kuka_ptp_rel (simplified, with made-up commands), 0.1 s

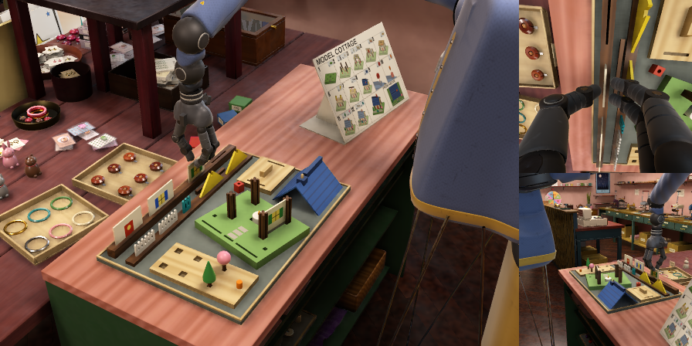R joints 102 23 -124 98 -60 7 -5, 771 -97 102, 0 0 -100, -98 19 0, 13, tips 0 -19 176, 15 17 178, -15 16 178. Torso joints 831. Camera 95 1303 1107, 27 -78 -57, -94 -33 0

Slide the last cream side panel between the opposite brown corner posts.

PTP_REL {A1 -0.19, A2 -0.01, A3 -0.05, A4 -0.07, A5 0.10, A6 -0.16, A7 -0.05}
GRIP(3.3)
SET_thumb({thumb_x 0.0, thumb_y 2.6, thumb_z -0.6})
SET_index({index_x 0.0, index_y -2.2, index_z -0.3})
SET_middle({middle_x 0.0, middle_y -1.9, middle_z -0.6})
